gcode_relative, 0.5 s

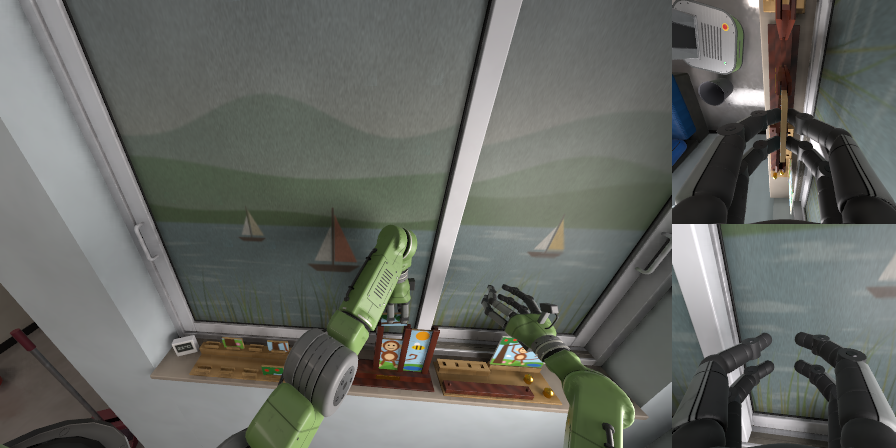R 701 -276 1265, 94 33 0, 33 -94 0, 25, tips 19 -21 146, 18 20 146, -18 20 146, -18 -20 147. L 616 -11 1188, 4 -10 -99, 98 21 1, 0, tips 19 7 146, 18 -8 147, -18 -9 146, -18 7 146. Base. Camera 123 24 1723, 86 25 -45, 28 -96 0

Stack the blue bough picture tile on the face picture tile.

T1 G91 G1 X0.1 Y-0.1 Z-0.1 A0.0 B0.0 C0.0 S24.5
T2 G91 G1 X0.4 Y-3.4 Z-9.0 A4.5 B1.4 C0.0 S0.2
